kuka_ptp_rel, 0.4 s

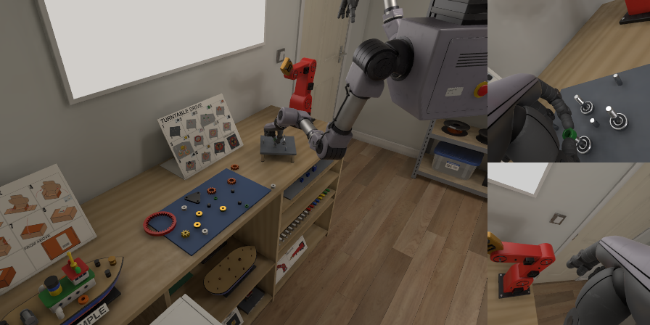R joints 78 -23 73 161 115 -172, 622 38 644, 0 0 -100, 100 0 0, 96, tips 15 -12 123, 26 105 124, 5 106 125, -16 106 122, -40 102 103. L joints 8 9 83 -4 -52 19, 539 364 91, 6 2 -100, -96 -28 -6, 2, tips 15 -34 108, 22 -57 109, 5 -45 63, -12 -43 56, -28 -40 51. Torso joints 762. Base. Camera -838 778 891, 82 -15 -54, -18 -98 0

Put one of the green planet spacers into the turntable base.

L: PTP_REL {A1 0.04, A2 -0.45, A3 -1.90, A4 -1.06, A5 1.97, A6 0.25}
L: GRIP(0.1)
